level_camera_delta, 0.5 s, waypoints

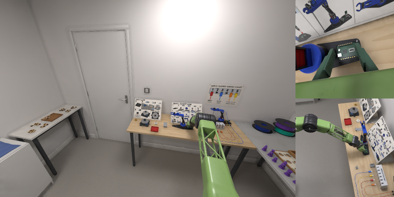R 566 946 1146, 11 80 59, 98 0 -18, 58. Base. Camera 970, 0 42 91, 100 0 0

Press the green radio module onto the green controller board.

R520475480500500500492 B500501500
